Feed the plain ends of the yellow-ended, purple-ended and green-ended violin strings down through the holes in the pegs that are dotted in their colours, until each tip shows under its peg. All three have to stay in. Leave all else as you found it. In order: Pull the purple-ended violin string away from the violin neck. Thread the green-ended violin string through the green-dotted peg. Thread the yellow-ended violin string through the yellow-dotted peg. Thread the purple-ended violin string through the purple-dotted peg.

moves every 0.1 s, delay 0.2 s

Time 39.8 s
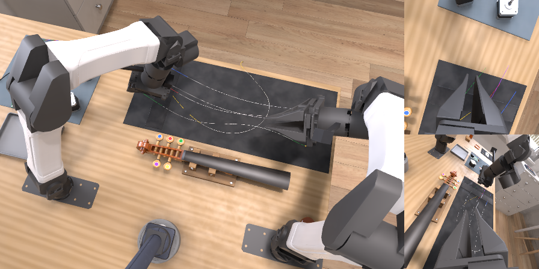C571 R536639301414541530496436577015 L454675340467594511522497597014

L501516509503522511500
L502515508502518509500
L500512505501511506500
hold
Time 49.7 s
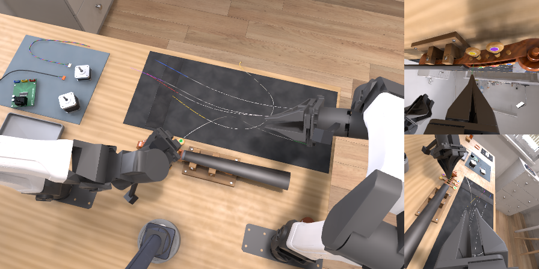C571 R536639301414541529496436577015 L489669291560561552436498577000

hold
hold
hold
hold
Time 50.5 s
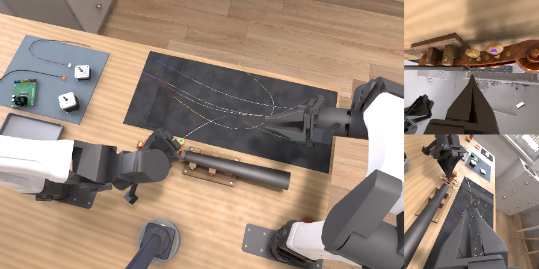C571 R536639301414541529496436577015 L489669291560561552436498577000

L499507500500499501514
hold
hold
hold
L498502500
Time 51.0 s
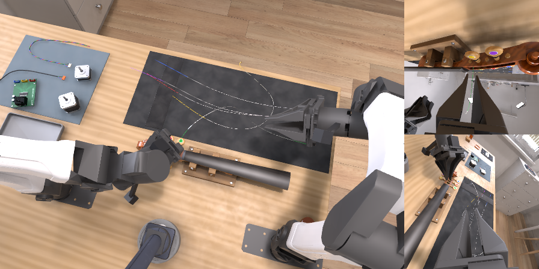C571 R536639301414541529496436577015 L489670291560561552435498576014

L494492496
L489482491
L486472488
L488468489
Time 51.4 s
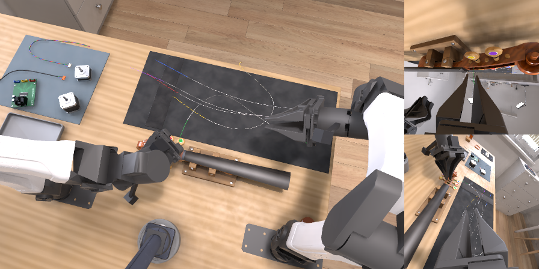C571 R536639301414541529496436577015 L488670291559562552435497576014

L493475493
hold
hold
hold
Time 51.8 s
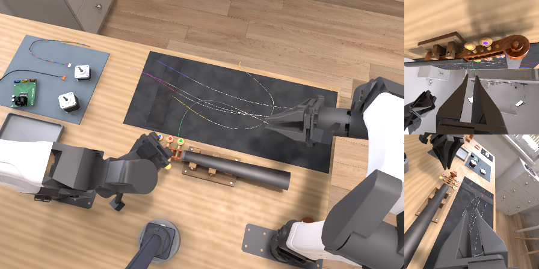C571 R536639301414541529496436577015 L483662286559562552436497576014

hold
hold
hold
hold
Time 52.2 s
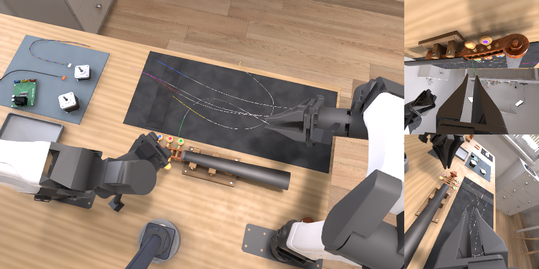C571 R536639301414541529496436577015 L482662286559562552436497576014

hold
hold
hold
hold
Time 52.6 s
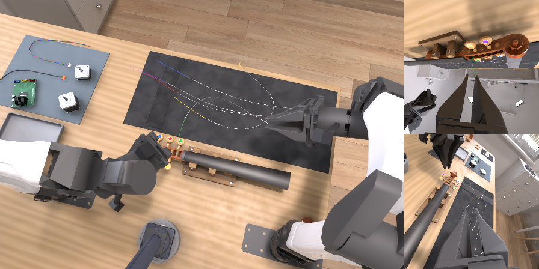C571 R536639301414541529496436577015 L482662286559562552436497576014

hold
hold
hold
hold
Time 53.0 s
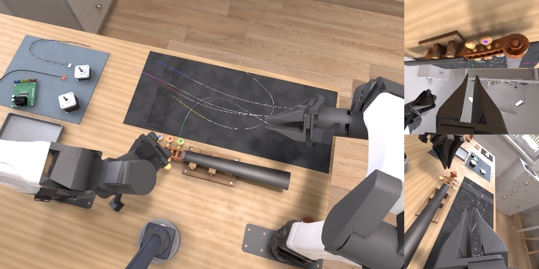C571 R536639301414541529496436577015 L482662286559562552436497576014

hold
hold
hold
hold
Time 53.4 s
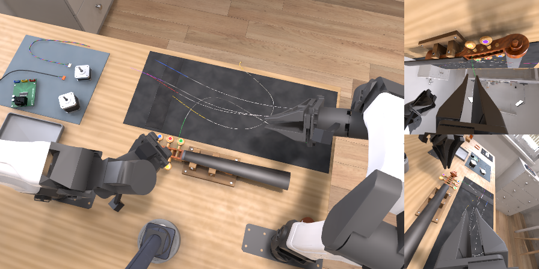C571 R536639301414541529496436577015 L482662286559562552436497576014

hold
hold
hold
L496494508495495499500
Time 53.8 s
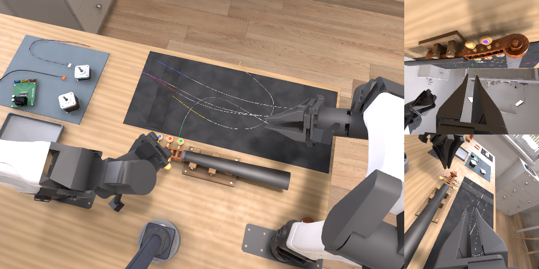C571 R536639301414541529496436577015 L482662286559562552436497576014

L492494517489491500500
L488494525483487501500
L487494529480484502500
L486496532477481502500
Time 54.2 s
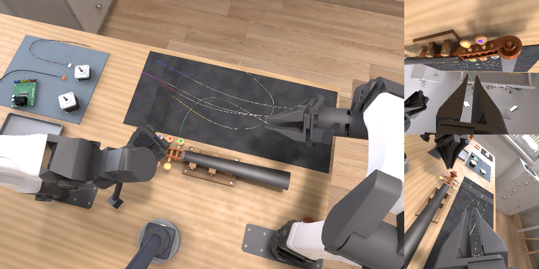C571 R536639301414541529496436577015 L480662291554568550430502571014

L487499533475479503500
L489503532475478503500
L493504529475478503500
L497506527475477502500
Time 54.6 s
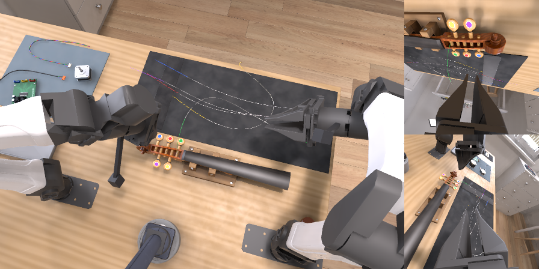C571 R536639301414541529496436577015 L475661304540583539415519548014

L500508526475476502500
L503510525475475501500
L506511524475475501500
L509511523476475500500
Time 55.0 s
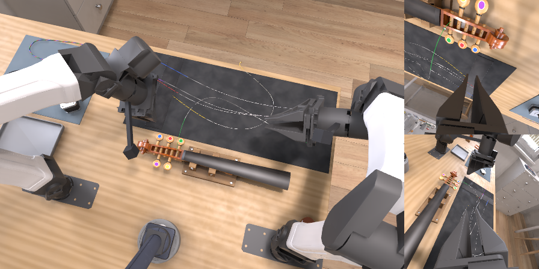C571 R536639301414541529496436577015 L474664314529593521405527513014

L512512522477475500500
L514512521477474499500
L516514520476474499500
L518517520476474498500
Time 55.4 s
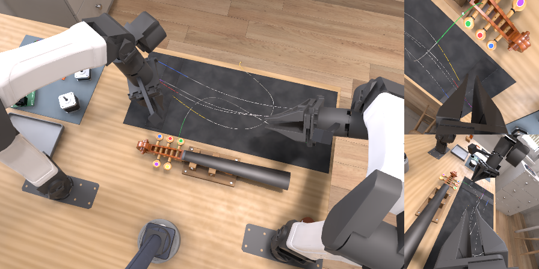C571 R536639301414541529496436577015 L478669323526597500407525474014

L519520520477475498500
L518521518479477498500
L518521516481479498500
L516519512485484498500
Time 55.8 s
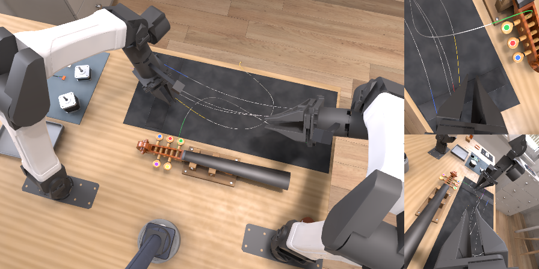C571 R536639301414541529496436577015 L484676330532593481422514439014

L513516510490488498500
L508510508494493499500
L504504506497496499500
hold
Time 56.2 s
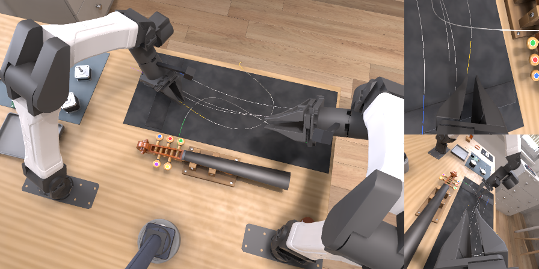C571 R536639301414541529496436577015 L489683334538588472436504423014

hold
L499505504500499498500
L496507506500500496500
L493509506500501496500
L493509503500501497500
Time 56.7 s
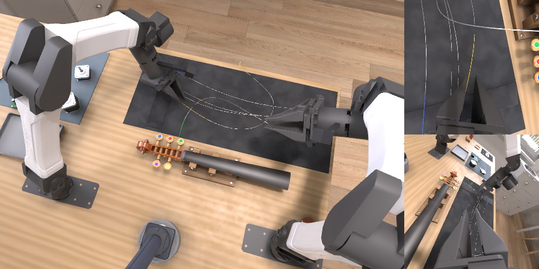C571 R536639301414541529496436577015 L490683335539588472437504423014

L495511501
L497512499
L499511499
L499511499
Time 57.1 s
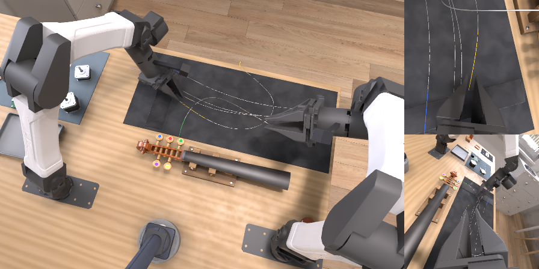C571 R536639301414541529496436577015 L488685337542587474436508423014

L499512499
L499513498
L499513498
L498515498
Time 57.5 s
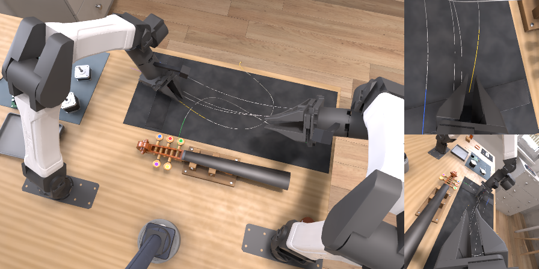C571 R536639301414541529496436577015 L488687337543587474436508423014

L498515498
L499515497499501501500
hold
hold
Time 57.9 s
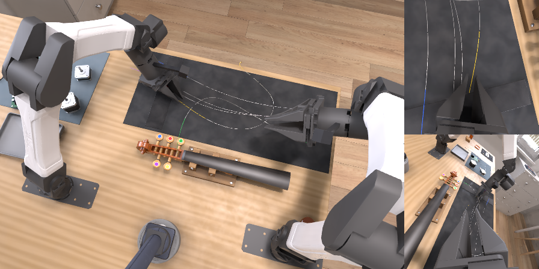C571 R536639301414541529496436577015 L488687337544586473437509423014

L498515499499501501486
hold
hold
hold
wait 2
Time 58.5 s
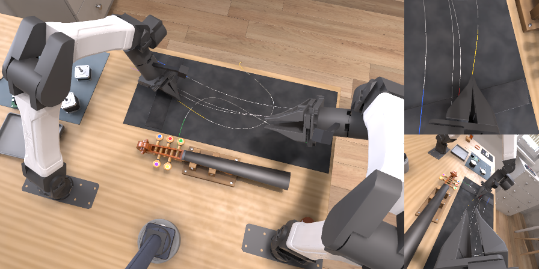C571 R536639301414541529496437577015 L488687337544586472436508423000

L494506503501499502500
L489496505502498503500
L485486506503498504500
L482478508504497504500
L487479508
L495485507
hold
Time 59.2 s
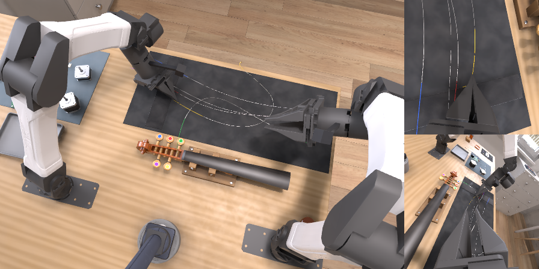C571 R536639301414541529496437577015 L483685337541587473438504422000

hold
hold
hold
hold
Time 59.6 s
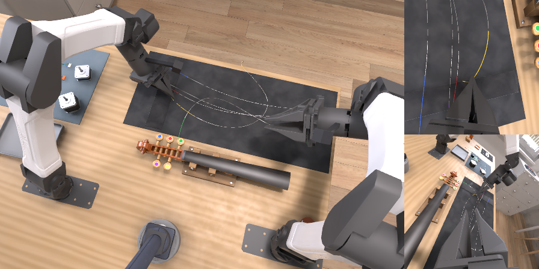C571 R536639301414541529496437577015 L482683338541588474439505421000

hold
hold
hold
L485493509504498503500
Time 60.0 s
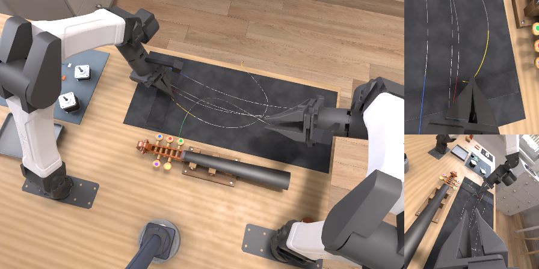C571 R536639301414541529496437577015 L482683338541588474439505421000

L471494514506495506500
L461495518508493508500
L458499516507492509500
L458501514506493509500
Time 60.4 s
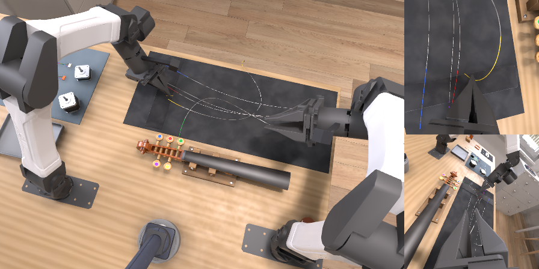C571 R536639301414541529496437577015 L478682341539590478441505419000

L459502512505493508500
L463502511505495507500
L469503510504496505500
L476504509504497503500
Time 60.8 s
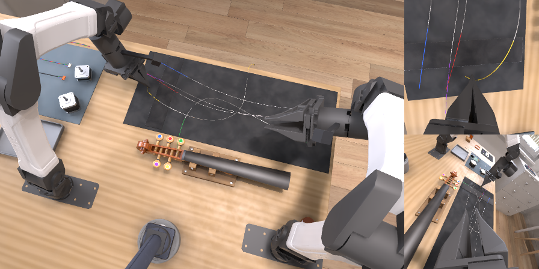C571 R536639301414541529496437577015 L463683347530595488449505414000

L482504507503498502500
L489501504
L494499502
L496499502502500501500
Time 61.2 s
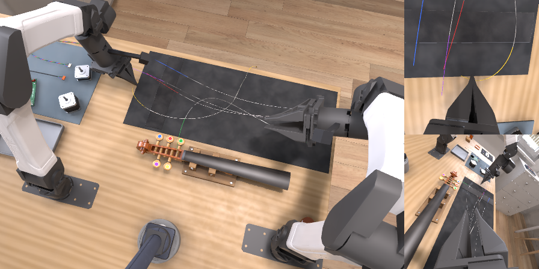C571 R536639301414541529496437577015 L453685350526596492453505412000

hold
hold
hold
hold
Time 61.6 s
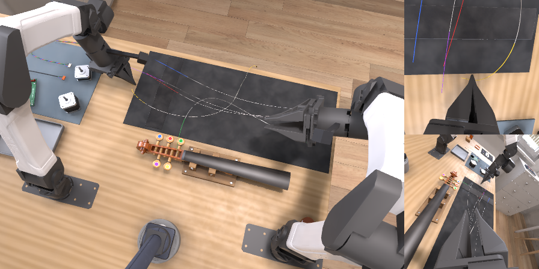C571 R536639301414541529496437577015 L453685350526596492453505412000

hold
hold
hold
hold
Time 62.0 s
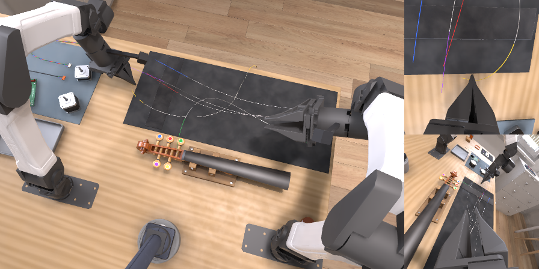C571 R536639301414541529496437577015 L453685350526596492453505412000

hold
hold
hold
hold
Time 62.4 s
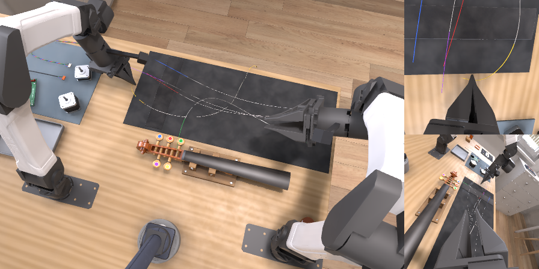C571 R536639301414541529496437577015 L453685350526596492453505412000

L497498501502500501524
hold
hold
hold
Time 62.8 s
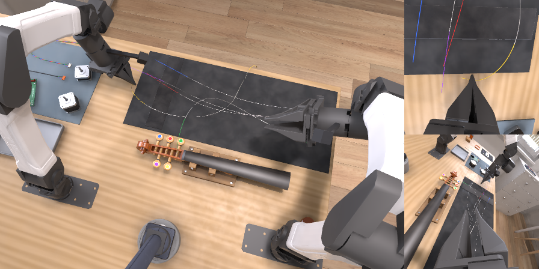C571 R536639301414541529496437577015 L453685350526596492453505412000

L497494501
L497486501
L497482502
L498484504
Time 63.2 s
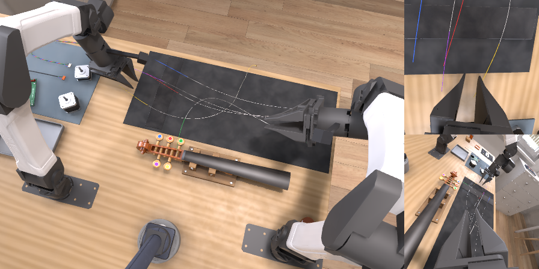C571 R536639301414541529496437577015 L452685350526596492453505412024

hold
hold
hold
L498493504504506501500
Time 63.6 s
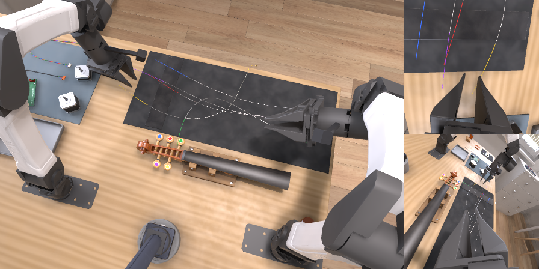C571 R536639301414541529496437577015 L452682350525596491453504412024

L498492503505513503497
L497493503506519504500
L498496501506524505500
L499500498505529506500
L499502496504534507497
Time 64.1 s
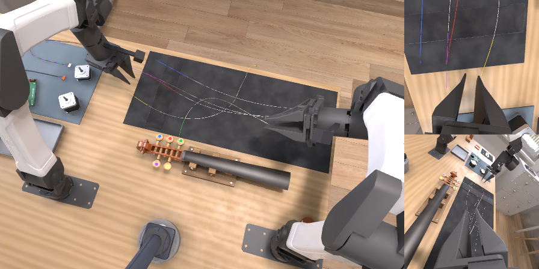C571 R536639301414541529496437577015 L452680350522597494441508419021

L498502496504539508500
L498501497505543509500
L499500498505545510500
L498501498504548510497
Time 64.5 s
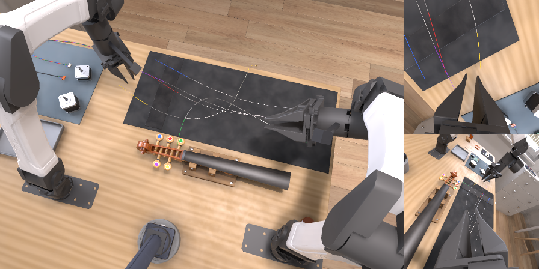C571 R536639301414541529496437577015 L451679349512599493412507453018

L498502498502549511500
L497502497501549511500
L498502497500549512500
L497502497500549512500
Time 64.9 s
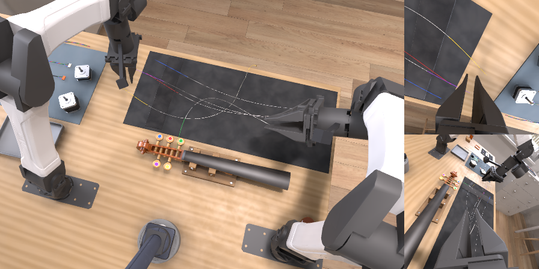C571 R536639301414541529496437577015 L451679348497600497401497513015

L498504498499549513500
L496506497497548514500
L496507496496548515500
L497506497496547515500
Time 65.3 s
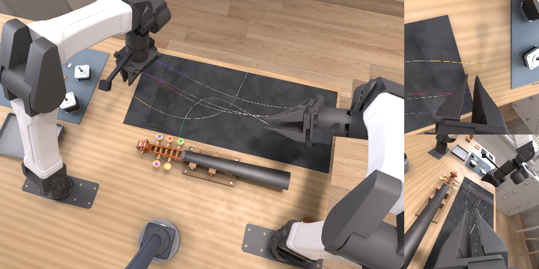C571 R536639301414541529496437577015 L451679347483598505431484570015

L498504498497546514500
L498501499497544513500
L499499499497540513500
L500499500498536512500
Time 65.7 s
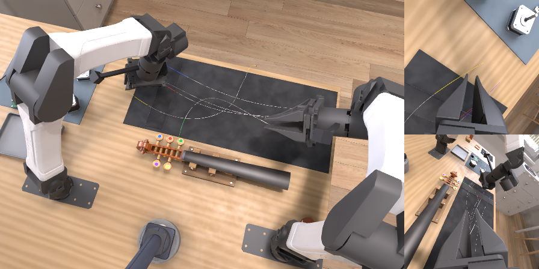C571 R536639301414541529496437577015 L449683345469594514489482598015

L500500500498531510500
L499500500498528510500
L500499501499523508500
L501499501500518506500
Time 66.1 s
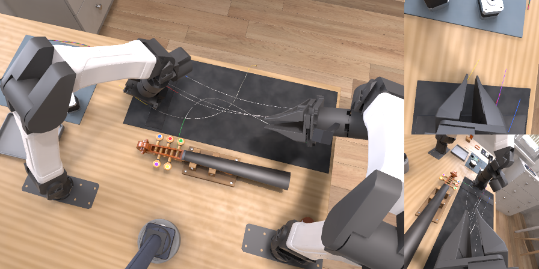C571 R536639301414541529496437577015 L449684345463590525539491592015

L501497501500511503500
hold
hold
hold
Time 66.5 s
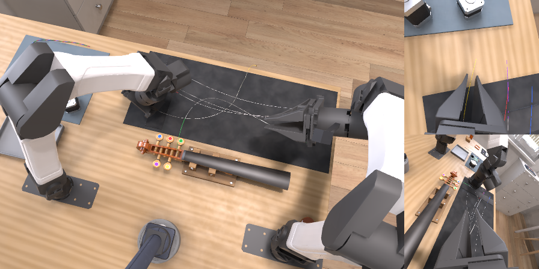C571 R536639301414541529496437577015 L449685344461587531560498580015

L500500503502504501500
L499504504501506502500
L499506503501506501500
L500506502
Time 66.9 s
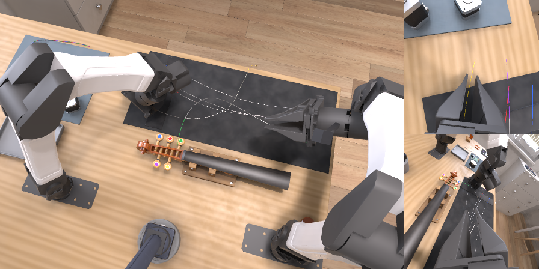C571 R536639301414541529496437577015 L448686345461587532562499578015

L500506501
L500505501
L499507501
L499509500
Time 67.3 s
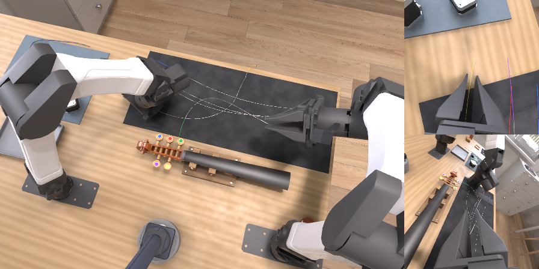C571 R536639301414541529496437577015 L449688345463587533565498576015

L498511500
L497511499
L497511499
L497511498
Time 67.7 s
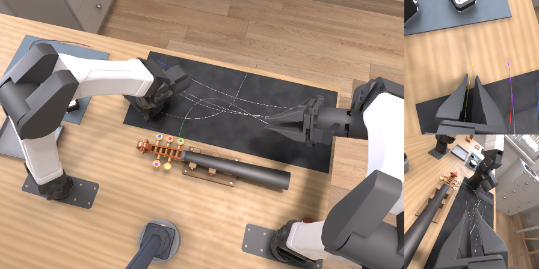C571 R536639301414541529496437577015 L449689346464587534565497576015

hold
hold
L497511498498500502485
hold
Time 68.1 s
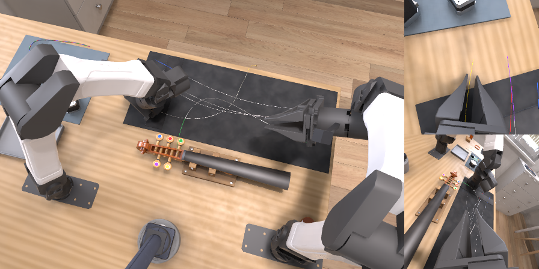C571 R536639301414541529496437577015 L449689346463586535565497576015

hold
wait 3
L500498496498497497500
L502486494498494492500
L506474493499492488500
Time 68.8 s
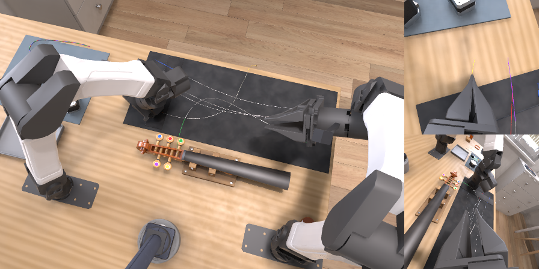C571 R536639301414541529496437577015 L449689346463586535565497576000

L509467496501491486500
L508473500
L504485501501496494500
hold
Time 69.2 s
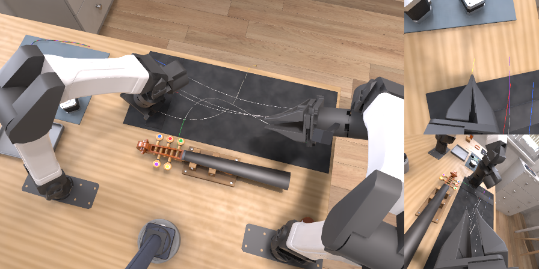C571 R536639301414541529496437577015 L449683343468590530558494581000

L501495500
hold
hold
L506488495500495492500
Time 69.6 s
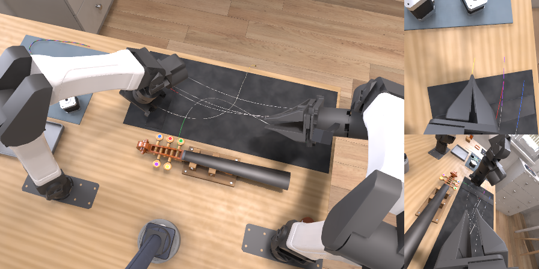C571 R536639301414541529496437577015 L450681343470591530556491582000

L510481489500491486500
L514473485500487481500
L516468482500485479500
L519464478500484476500
L520462474500483473500
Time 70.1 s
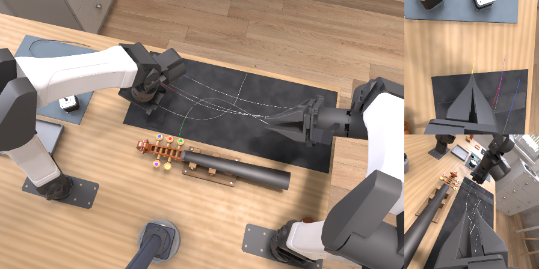C571 R536639301414541529496437577015 L452676339480594527546485587000

L521461473499482472500
L521461474499482472500
L521461474499482473500
L521463472499482472500
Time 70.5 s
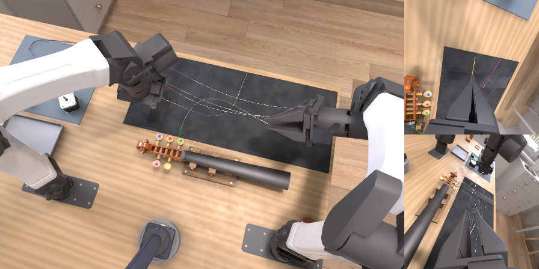C571 R536639301414541529496437577015 L459663331505597525518474595000

L524475469499482472500
L526488465499482471500
L526501460498482473500
L524506459498482474500
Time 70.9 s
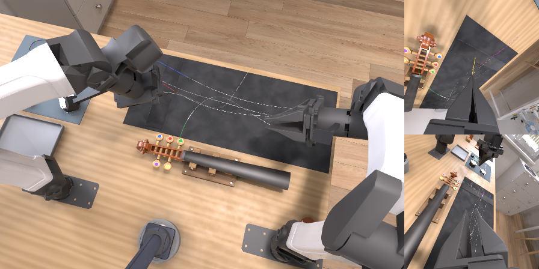C571 R536639301414541529496437577015 L467651321532590529485474595000

L523507460499482474500
L520507462499483475500
L518509466500485477500
L516513472500488481500
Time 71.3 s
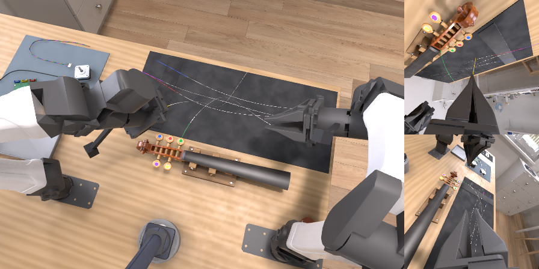C571 R536639301414541529496437577015 L477653305553576538455487588000

L511517481500492487500
L507519488500495492500
L504517493500497494500
L503513495500498496500
